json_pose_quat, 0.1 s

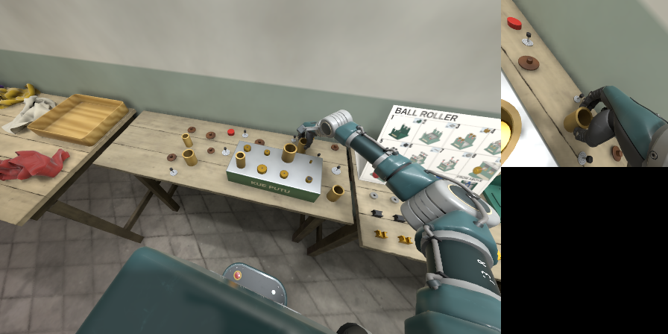R 689 -11 66, 1 1 -100, 86 50 1, 36, tips 15 21 124, 24 72 126, 7 72 125, -10 40 64, -21 39 57. Base. Camera 122 23 619, 53 21 -82, 36 -93 0
{"arm": {"position": [0.689, -0.011, 0.066], "rotation": [0.000, 0.499, 0.867, 0.005], "gripper": 0.036, "thumb": [0.015, 0.021, 0.124], "index": [0.024, 0.072, 0.126], "middle": [0.007, 0.072, 0.125], "ring": [-0.010, 0.040, 0.064], "little": [-0.021, 0.039, 0.057]}, "base": [0.000, 0.000, 0.000]}

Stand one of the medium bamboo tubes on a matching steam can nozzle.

{"arm": {"position": [0.676, 0.010, 0.101], "rotation": [-0.001, 0.483, 0.875, 0.004], "gripper": 0.021, "thumb": [0.016, 0.032, 0.122], "index": [0.023, 0.064, 0.124], "middle": [0.006, 0.066, 0.123], "ring": [-0.010, 0.040, 0.061], "little": [-0.020, 0.039, 0.056]}}
